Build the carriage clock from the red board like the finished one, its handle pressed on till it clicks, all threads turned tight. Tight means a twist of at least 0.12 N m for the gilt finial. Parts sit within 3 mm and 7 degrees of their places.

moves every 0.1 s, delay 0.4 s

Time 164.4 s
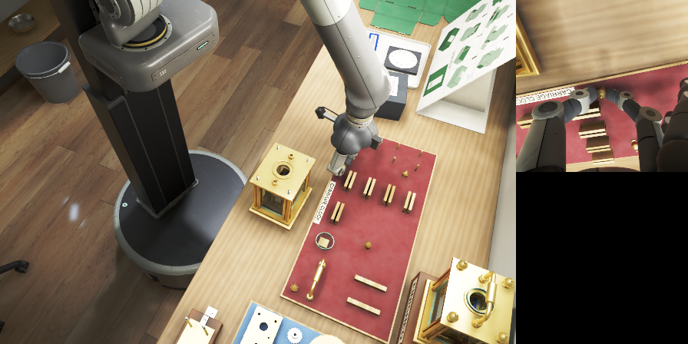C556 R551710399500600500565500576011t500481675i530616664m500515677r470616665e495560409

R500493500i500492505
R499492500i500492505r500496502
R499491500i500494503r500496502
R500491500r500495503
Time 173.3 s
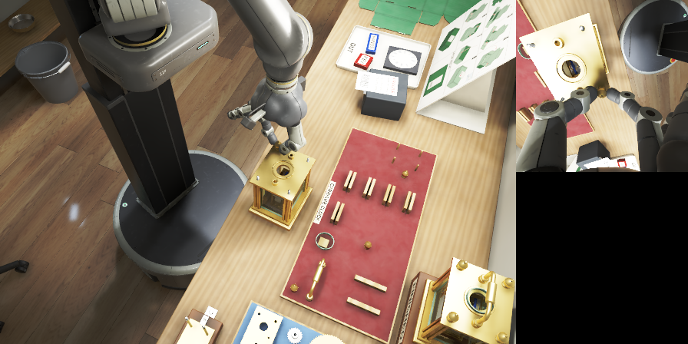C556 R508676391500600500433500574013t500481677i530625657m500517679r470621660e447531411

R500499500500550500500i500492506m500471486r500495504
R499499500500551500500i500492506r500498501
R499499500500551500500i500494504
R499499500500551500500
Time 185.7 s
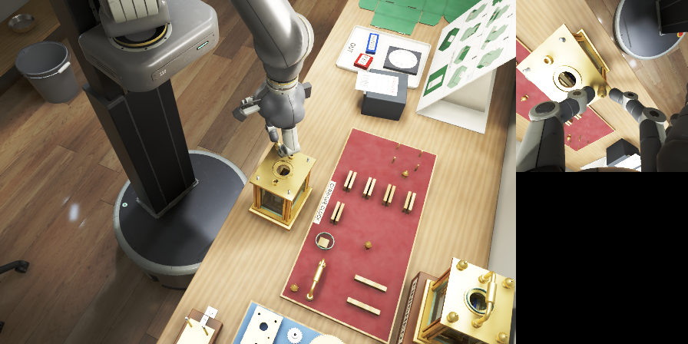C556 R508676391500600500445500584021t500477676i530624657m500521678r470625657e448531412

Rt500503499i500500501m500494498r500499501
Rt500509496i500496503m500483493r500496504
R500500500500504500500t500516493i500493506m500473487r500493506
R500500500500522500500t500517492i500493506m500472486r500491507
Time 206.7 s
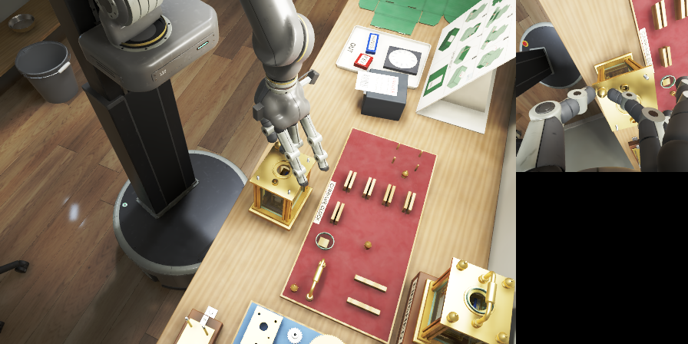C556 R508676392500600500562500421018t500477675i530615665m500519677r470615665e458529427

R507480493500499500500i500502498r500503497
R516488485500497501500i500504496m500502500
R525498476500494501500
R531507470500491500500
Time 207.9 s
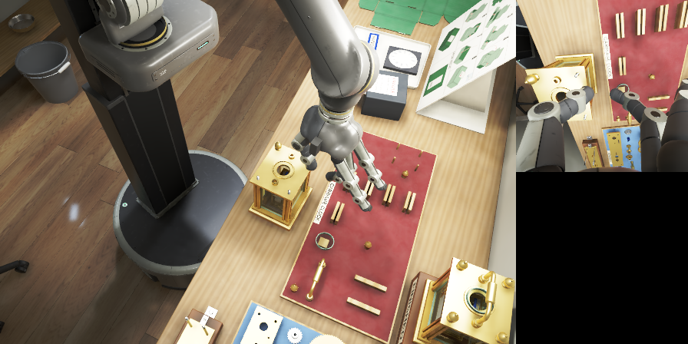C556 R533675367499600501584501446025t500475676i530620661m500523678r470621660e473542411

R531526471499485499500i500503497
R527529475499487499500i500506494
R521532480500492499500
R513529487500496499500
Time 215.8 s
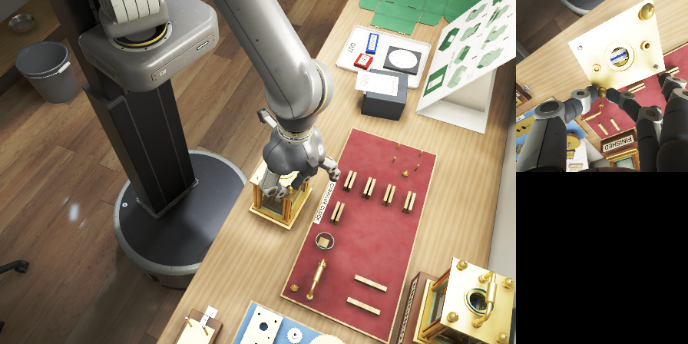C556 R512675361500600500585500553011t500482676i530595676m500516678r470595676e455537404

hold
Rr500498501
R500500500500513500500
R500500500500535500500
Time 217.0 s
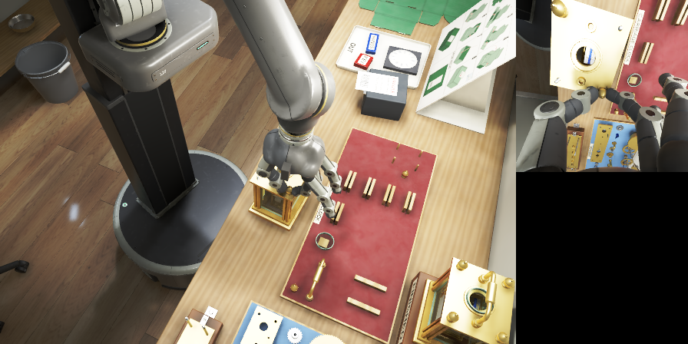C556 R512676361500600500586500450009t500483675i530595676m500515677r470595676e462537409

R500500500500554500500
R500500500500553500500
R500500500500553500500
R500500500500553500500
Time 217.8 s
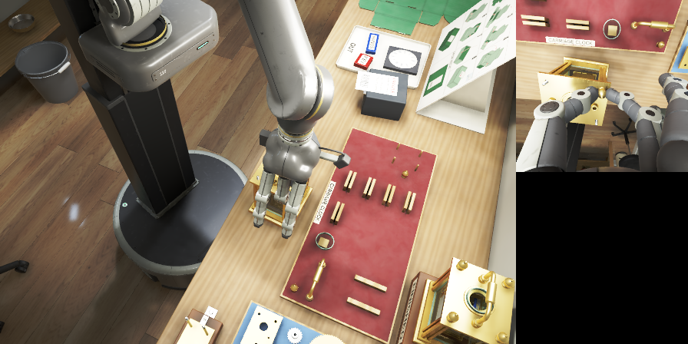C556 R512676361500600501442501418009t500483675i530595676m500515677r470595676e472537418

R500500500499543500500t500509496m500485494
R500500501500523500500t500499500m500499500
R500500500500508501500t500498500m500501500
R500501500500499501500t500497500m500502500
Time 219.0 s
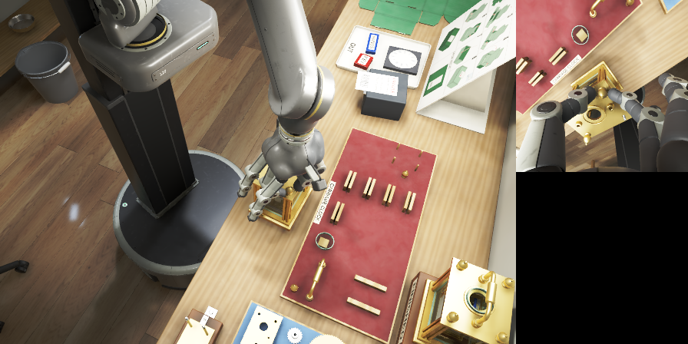C556 R512676361500600500417500445019t500478676i530597675m500520678r470597676e475538421

R500500500500448500500i500508493r500511491
R500500500500448500500i500505496
R500500500500447500500
R500500500500447500500r500502498
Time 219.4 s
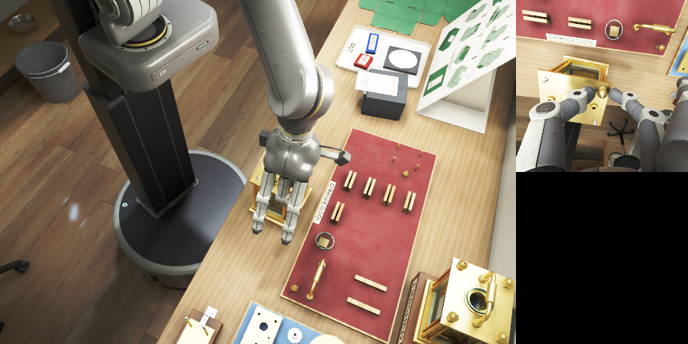C556 R512676361500600500484500401021t500477676i530620661m500521678r470617663e469537416

R500500500500448500500
R499500500500448500500
R499500500500447500500
R500500500500447500500
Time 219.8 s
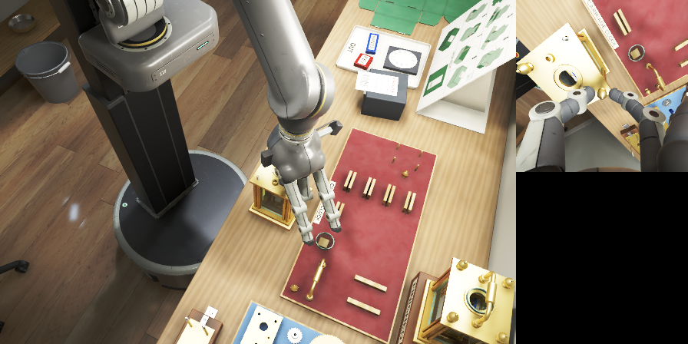C556 R513676361500600500562500421021t500477676i530625657m500521678r470624657e464537412

R500500499500447500500
R500500499500447500500
R500500500500458500500t500504500m500495500
R500500500500476500500
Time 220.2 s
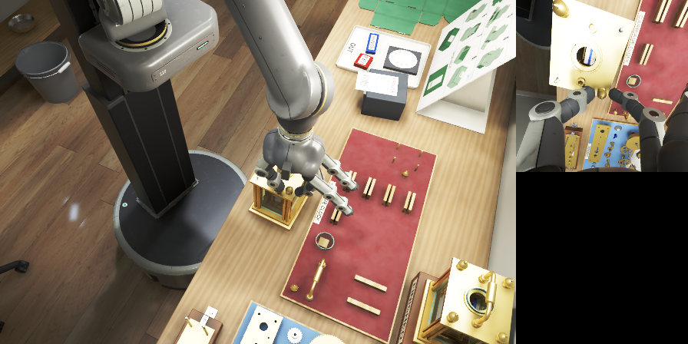C556 R512676361500600500598500481021t500477676i530625657m500521678r470624657e461537409

R500500500500490500500t500504500m500495500
Rt500504500m500494500
Rt500499500m500498500
Rt500506498i500499501m500489496r500498502
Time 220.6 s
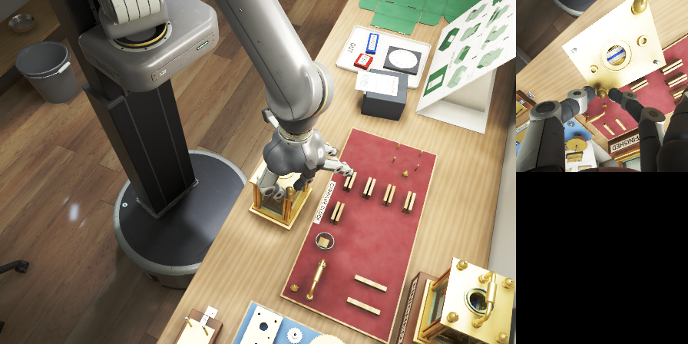C556 R512676361500600500587500549018t500478676i530625657m500519678r470624657e456537404

Rt500513495i500495504m500479490r500495504
R500500500500512500500t500519491i500491507m500472485r500493506
R500500500500533500500t500518492i500492507m500473486r500492506
R500500500500548500500t500519492i500492506m500472486r500492506
R500499500500552500500t500518493i500492506r500492506
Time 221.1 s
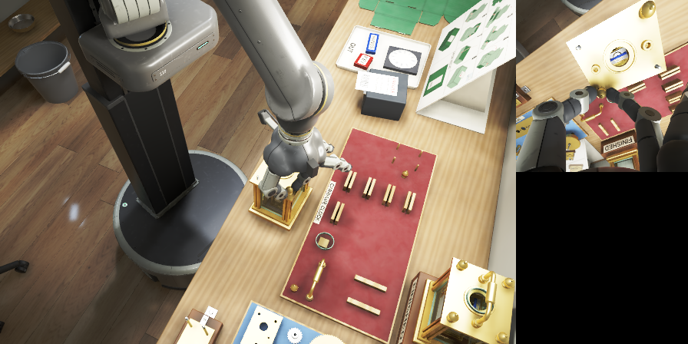C556 R512676361500600500585500553012t500480676i530624658m500515678r470624657e456537404

R500499500501552500500i500492505r500492505
R500499500501552500500i500492505r500492505
R500499501500552500500i500492505r500492505
R500499501500552500500t500518492i500492505r500492505
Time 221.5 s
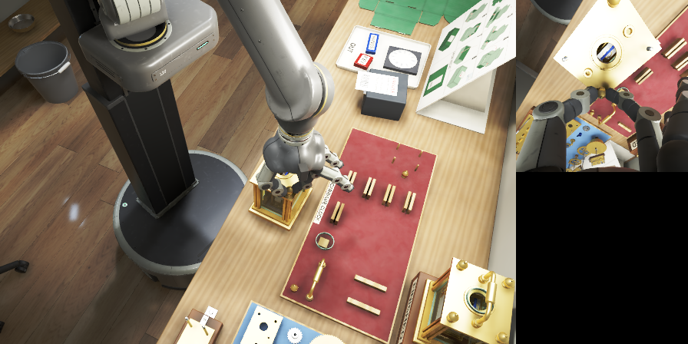C556 R512676361500600500600500501009t500482675i530614666m500514678r470615664e460537407

R500499501500552500500i500493504r500492504
R500499501500552500500i500496502r500492504
R500499501500552500500r500493504
R501499501500552500500i500498500
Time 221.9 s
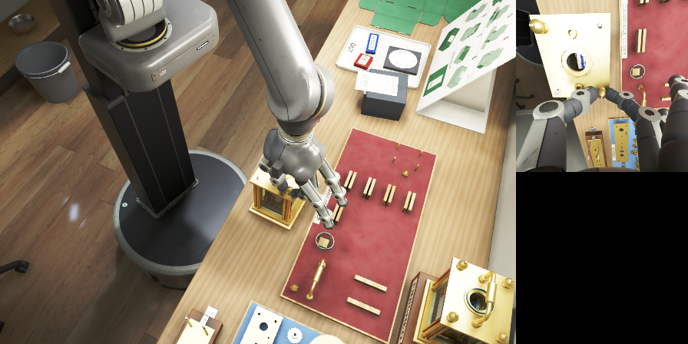C556 R512676361500600500570500429009t500482675i530605672m500514678r470605670e464537411

R501499501500552501500
R501499501500552500500i500497501
R501499501500552500500i500497501
R500499501500552500500
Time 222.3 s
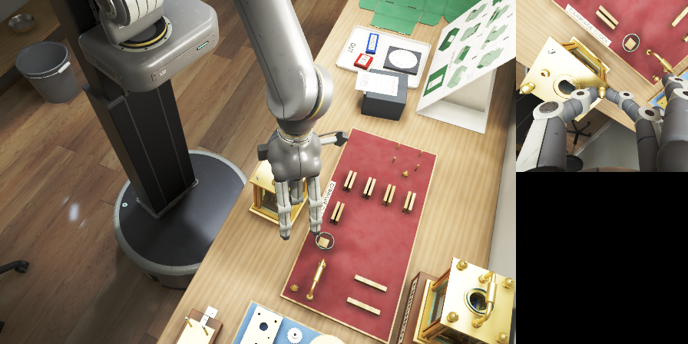C556 R512676361501600500506500400009t500482675i530599675m500515678r470597675e468537415

R501499500500552500500
R501499500500552500500
R501499501500552500500
R501499501500552500500e512504511
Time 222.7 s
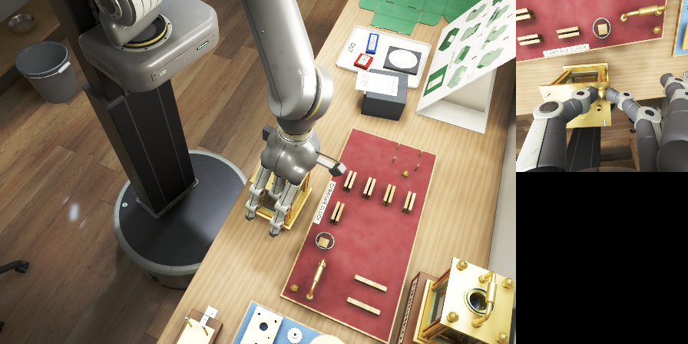C556 R512676361500600500432500426009t500482675i530597675m500515678r470595677e473538420

R501499500500541500500t500509497m500485494
R501499500500523500500t500499500m500499500
Rt500498500m500501500
R500500500500499500500t500497500m500502500
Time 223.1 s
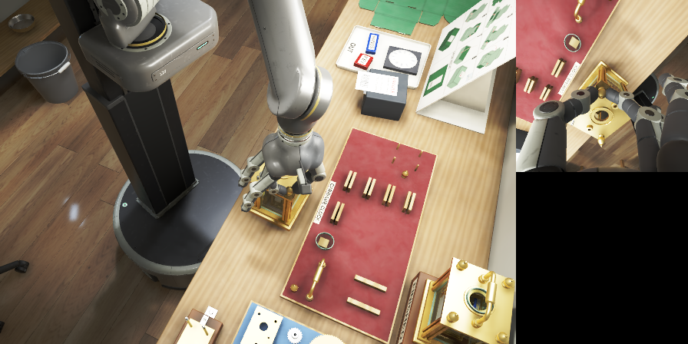C556 R512676361500600500400500509009t500482675i530595676m500515678r470595677e480540426

R500500500500485500500t500496500m500502499
R500500500500465500500m500502499
R500500500500452500500t500499500m500502499
R499500500500448500500
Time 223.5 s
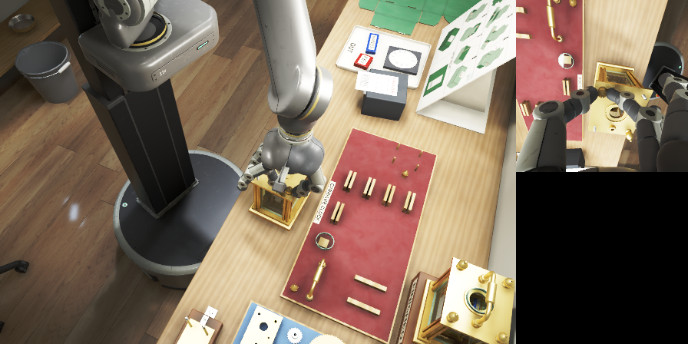C556 R512676361500600500408500538014t500481675i530595676m500518679r470595677e482540428

R499500500500448500500i500504498m500502500r500504498
R500500500500449500500t500499500i500515492r500516491
R500500500500449500500i500517491r500522486
R500500500500449500500i500520487r500522486
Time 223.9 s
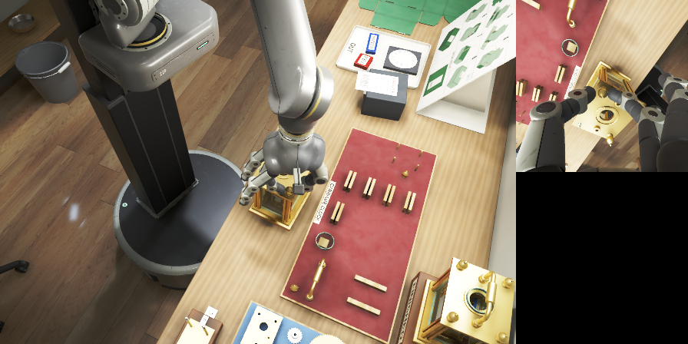C556 R513676361500600500401500483019t500478676i530595676m500520678r470595677e477538423

R500500500500449500500t500499500i500516489r500515490
R500499500500449500500i500512491r500509493
R499500500500448500500i500507494r500504496
R499500500500448500500i500503497r500503497
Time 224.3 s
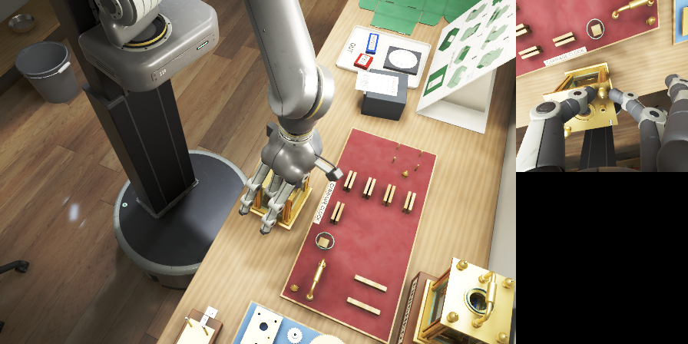C556 R512676361500600500443500418021t500477676i530609669m500521678r470611667e472537418

R500500500501449500500i500502498
R500499500501449500500
R500500500500449500500
R500500500500449500500
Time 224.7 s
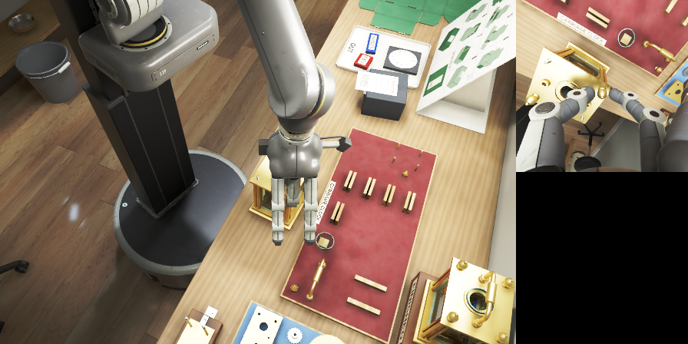C556 R512676361500600500520500402021t500477676i530623658m500521678r470623658e467537414

R500500500500449500500
R499500499500449500500
R499500500500449500500
R500500500500449500500
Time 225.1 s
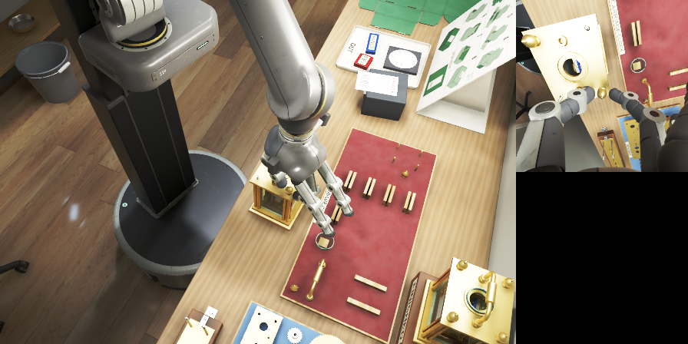C556 R512676361500600500578500438021t500477676i530624657m500521678r470624657e463537410

R500500500500458500500t500504500m500496500
R500500500500476500500
R500500500500490500500t500504500m500496500
Rt500504500m500495500
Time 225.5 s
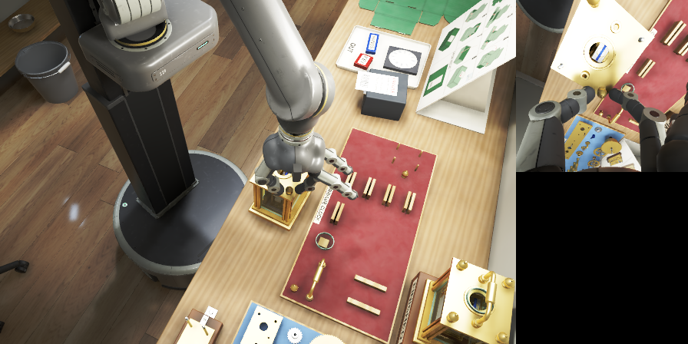C556 R512676361500600500597500523021t500477676i530624657m500521678r470624657e457537405

Rt500504500
Rt500500501m500499500
Rt500506498i500497503m500490496r500497503
R500500501500512500500t500513494i500494505m500479490r500493506
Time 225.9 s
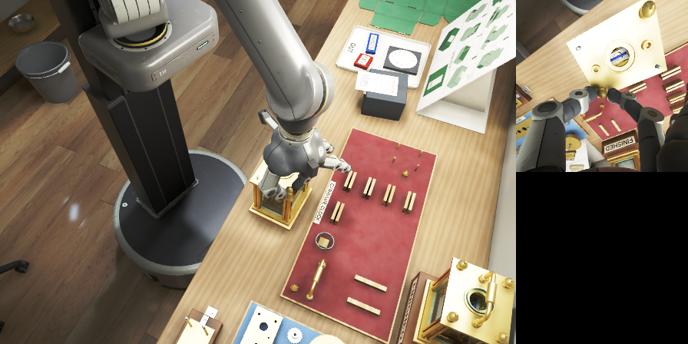C556 R512676361500600500584500554015t500480676i530624657m500518678r470624657e456537404

R500501501500534500500t500519491i500493506m500472486r500493506
R500500500501548500500i500492506r500492506
R500499500500552500500t500518492i500492506m500473487r500492506
R500499501500552500500i500492506r500492506
R500499501500552500500i500492505r500492505
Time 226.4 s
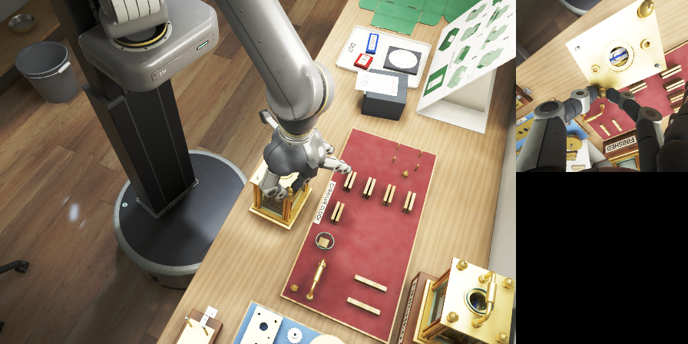C556 R512676361500600500592500540010t500482676i530621660m500515677r470620661e458537405

R500499500500552500500i500492505r500492505
R501499500500552500500i500492505r500492505
R501499500500552500500i500492505r500492505
R500499500500552500500i500492505r500492504
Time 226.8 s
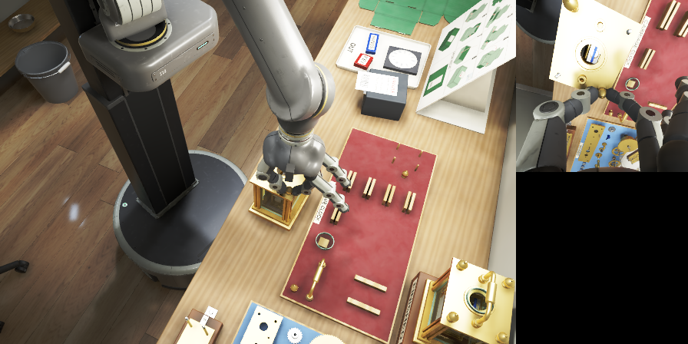C556 R512676361500600500596500472009t500483675i530613666m500515677r470613667e461537408

R500499501499552500500
R501499501499552500500
R501499500500552500500i500498501r500496501
R500499500500552500500
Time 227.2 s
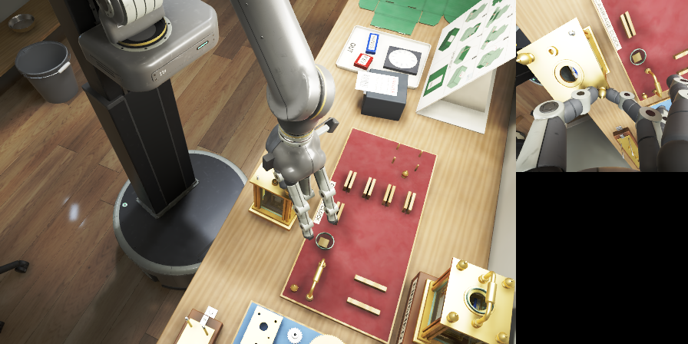C556 R512676361500600501545501411009t500483675i530604672m500515677r470603673e466537412

R500499500500552500500
R500499500500552500500
R500499500500552500500
R500499500500552500500
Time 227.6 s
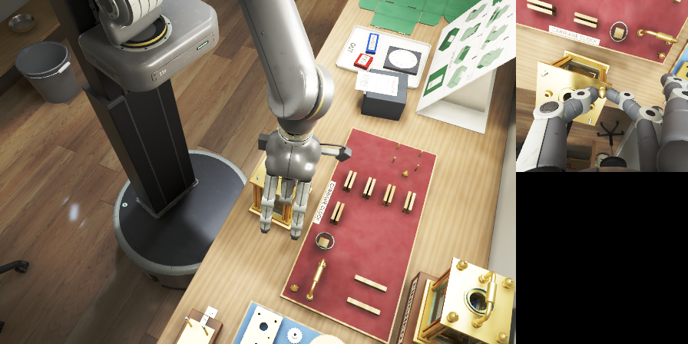C556 R512676361500600500458500409009t500483675i530598675m500515677r470596676e472537418

R501499500500552500500e511504511
R500499500500552501500
R500499500500542501500t500509496m500485494
R501499500500523500500t500501500m500499500
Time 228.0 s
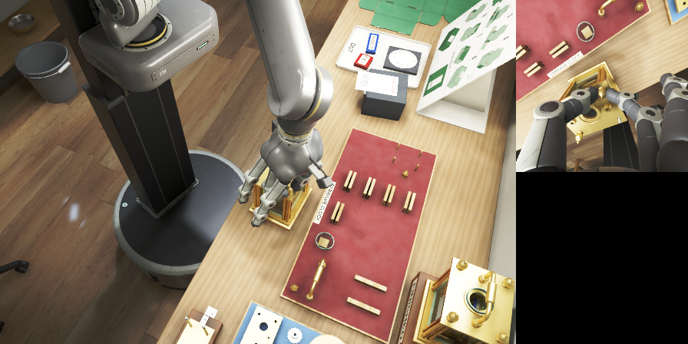C556 R512676361501600500405501468009t500483675i530597676m500515677r470594676e477539424

R500499501t500498500m500501500
R500500500500499500500t500497500m500502500
R500500500500485500500t500496499m500502499
R500500501500465500500t500497500i500502499m500502500r500502499
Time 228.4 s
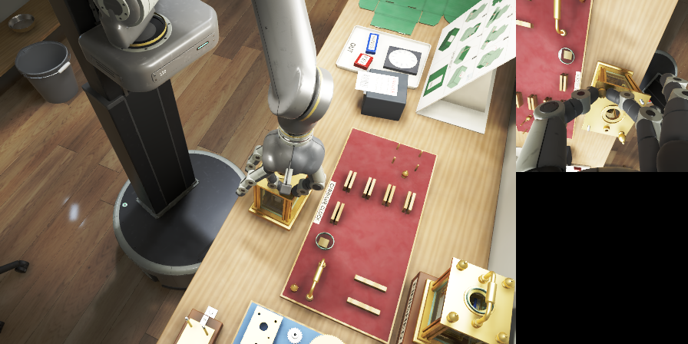C556 R512676361500600500405500532010t500483675i530597676m500516678r470594676e481540427

R500500501500452500500m500502499
R500500500499449500500
R500500500500448500500t500499500i500513492m500501500r500513493
R500500500500448500500t500498501i500516490r500516491
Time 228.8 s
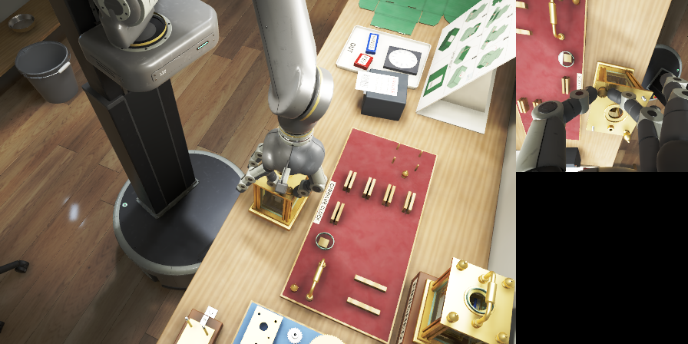C556 R513676361500600500402500522017t500480675i530597676m500519678r470594676e480540426

R500499499500449500500i500516490m500501501r500521487
R499499500500449500500i500515489r500514491
R500500500500449500500t500499500i500511491r500509494
R500500500500449500500r500507495
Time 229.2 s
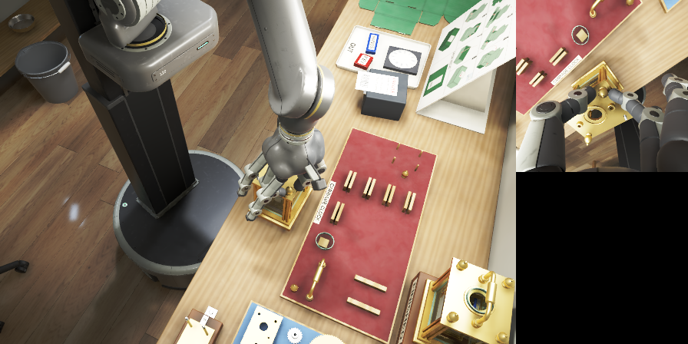C556 R513676361500600500416500446020t500478675i530604672m500521677r470601672e474538421

R500500500501449500500r500506495
R499500500501449500500i500502498r500505496
R500500500500449499500
R500500500500449499500
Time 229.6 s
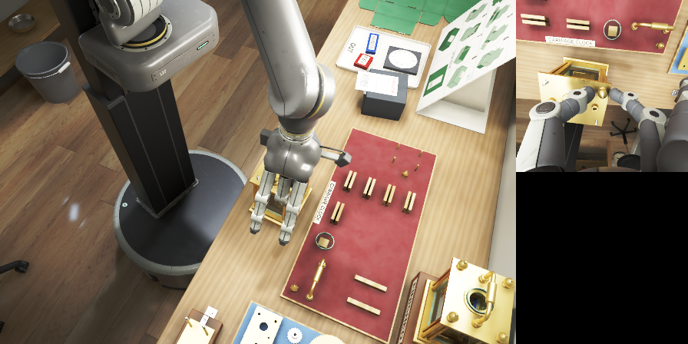C556 R513676361500600500470500404022t500477676i530620661m500522678r470618662e470537417

R500500500500449500500
R500500500500449500500
R499500500500448500500
R499500500500448500500
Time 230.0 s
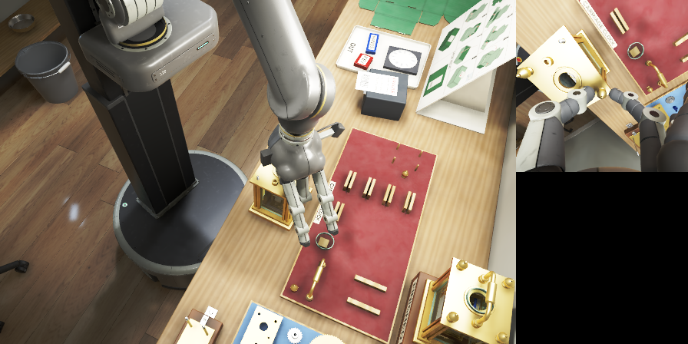C556 R513676361501600500556500417022t500476676i530624657m500522678r470624657e464537411

R500500500500449500500
R500500500500449500500
R500500500500459500500t500505500m500495500
R500500500500477500500
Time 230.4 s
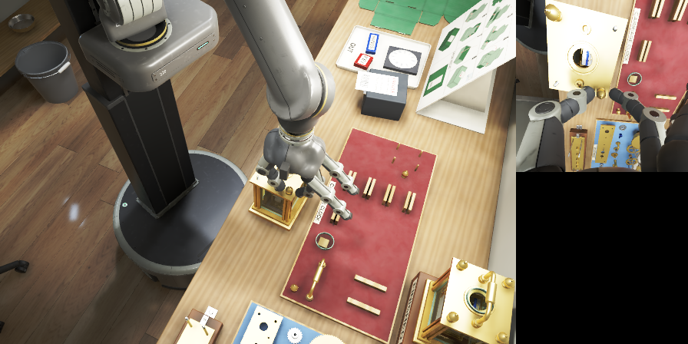C556 R512676361500600500599500483022t500476676i530624657m500522678r470625657e460537407

R500500500500490500500m500495500
Rt500502500m500494500
Rt500499500m500495500
Rt500501499m500498499
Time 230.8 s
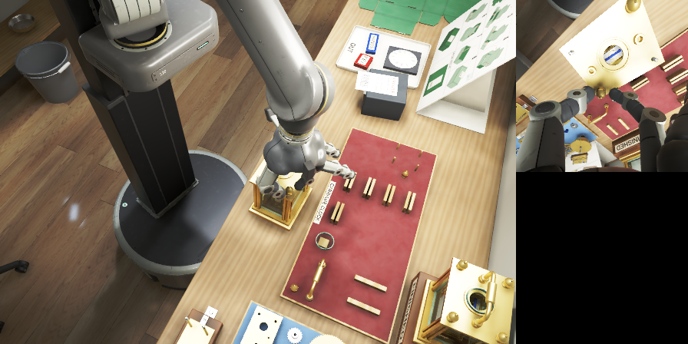C556 R513676361500600500587500549019t500478676i530624657m500520678r470624657e456538404

Rt500508497i500497503m500489495r500497503
R500500500500512500500t500516494i500493506m500479490r500493506
R500500500500533500500t500520492i500493506m500473486r500493506
R500499500500548500500i500492506r500492506
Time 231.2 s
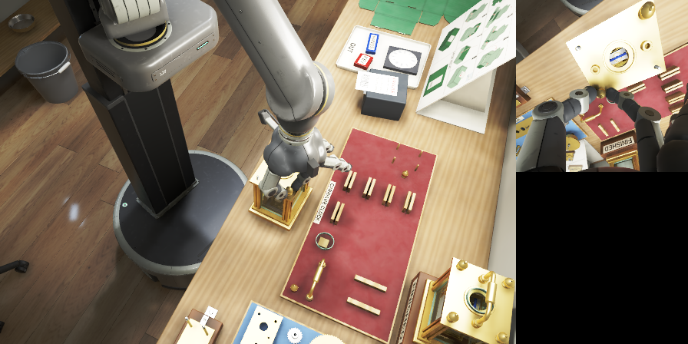C556 R513676361500600500585500553013t500479676i530624657m500515679r470624657e456538404

R500499500500552500500i500492506m500473486r500492506
R500499500500552500500i500492506r500492506
R500499500500552500500i500492505r500492505
R500499501500552500500i500492505r500492505
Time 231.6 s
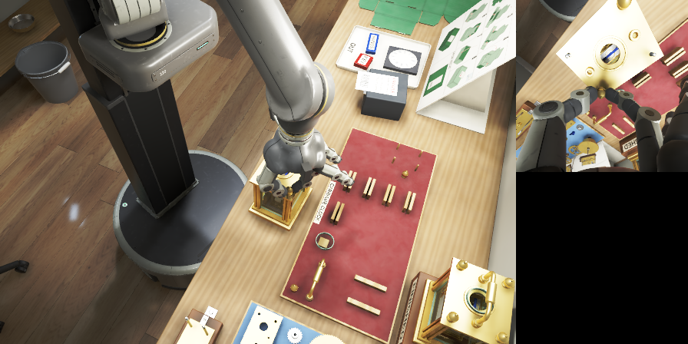C556 R512676361500600500598500522010t500482675i530618662m500514678r470618662e458537405

R500499501500552500500i500492505r500492505
R500499501500552500500i500492505r500492505
R500499501500552500500i500492504r500493504
R500499501500552500500
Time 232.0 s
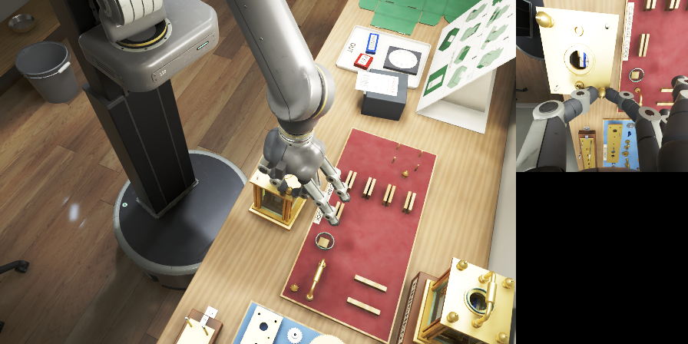C556 R512676361500600500577500436009t500482675i530608670m500514678r470608670e463537410

R501499501500552500500
R501499501500552500500i500496502m500472486r500498501
R501499501500552500500
R501499501500552500500
